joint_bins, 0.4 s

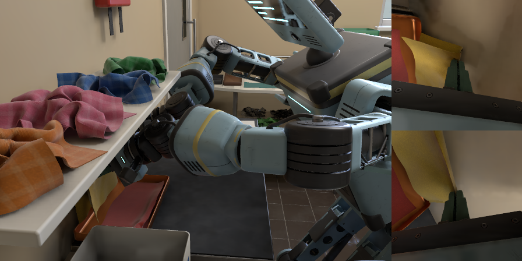R joints 139 -4 -116 77 -128 76 17, 678 28 142, 86 -19 -47, 45 -11 88, 2. L joints -49 136 73 96 44 -38 -25, 719 204 140, 85 -23 -47, 46 -13 88, 2. Torso joints 387. Base. Camera 549 936 498, -9 -94 -34, -100 10 -1

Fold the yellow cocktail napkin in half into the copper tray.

127 128 129 128 131 128 126 12 148 126 96 112 207 183 45 0 128 128 128 128
